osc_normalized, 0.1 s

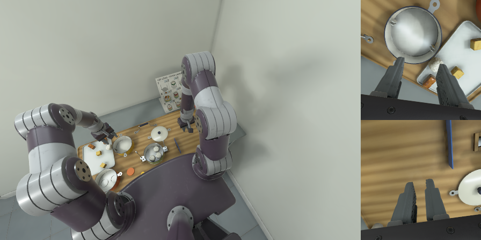R 336 -238 161, 0 0 -100, 4 100 0, 18. L 479 216 167, 0 0 -100, -36 93 0, 52. Base. Camera 4 -32 887, 47 -24 -85, -45 -89 0

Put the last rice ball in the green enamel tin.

[0.000, 0.000, 0.000, 0.000, 0.000, 0.000, 0.61, 0.048, 0.115, -0.090, 0.000, -0.002, 0.070, -0.10, 0.000, 0.000, 0.000]
